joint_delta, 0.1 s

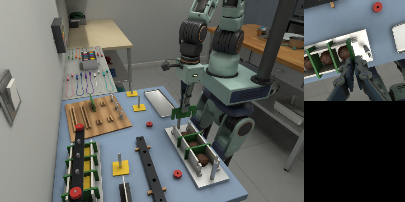R joints -36 7 -3 135 0 37 33, 301 172 151, 1 0 -100, 0 -100 0, 5. Torso joints 439. Base. Camera 615 760 586, -25 -81 -53, -96 30 1

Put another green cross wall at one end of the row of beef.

R500531504517508449492495 B500500500
